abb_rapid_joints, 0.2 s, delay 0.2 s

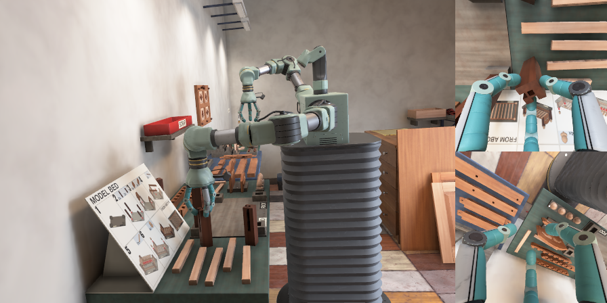R joints -15 132 27 118 -78 93 101, 363 -321 341, 0 0 -100, 0 100 0, 52, tips 0 -34 147, 29 17 147, -29 17 147. L joints 92 68 -96 80 -121 104 99, 483 520 121, -1 0 -100, -51 86 0, 34, tips 0 23 146, 24 -13 146, -22 -12 146. Torso joints 353. Base. Camera 239 1597 506, 13 -98 -17, -99 -12 -8
T_ROB_R: MoveAbsJ [-14.5,132.2,27.3,117.6,-78.1,93.0,101.2], vmax, fine, tool0;
T_ROB_R: g_MoveTo 52.0;
T_ROB_R: Set_thumb [0.0,-34.1,146.6];
T_ROB_R: Set_index [29.5,16.8,146.8];
T_ROB_R: Set_middle [-29.5,16.9,146.8];
T_ROB_L: MoveAbsJ [91.7,68.4,-95.7,79.7,-121.1,104.1,98.9], vmax, fine, tool0;
T_ROB_L: g_MoveTo 34.2;
T_ROB_L: Set_thumb [0.0,23.4,145.7];
T_ROB_L: Set_index [23.5,-12.9,146.2];
T_ROB_L: Set_middle [-22.0,-12.0,145.9];
Set_torso [352.8];
Set_base [0.0,0.0,0.0];

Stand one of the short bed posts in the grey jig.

T_ROB_R: MoveAbsJ [-14.5,132.2,27.2,117.7,-78.1,93.1,101.2], vmax, fine, tool0;
T_ROB_R: g_MoveTo 52.4;
T_ROB_R: Set_thumb [0.0,-34.3,146.7];
T_ROB_R: Set_index [29.8,16.9,146.9];
T_ROB_R: Set_middle [-29.9,16.9,146.9];
T_ROB_L: MoveAbsJ [96.8,70.4,-97.1,82.6,-122.1,108.4,85.6], vmax, fine, tool0;
T_ROB_L: g_MoveTo 19.2;
T_ROB_L: Set_thumb [0.0,18.0,144.2];
T_ROB_L: Set_index [13.5,-8.9,142.2];
T_ROB_L: Set_middle [-13.5,-8.6,142.4];
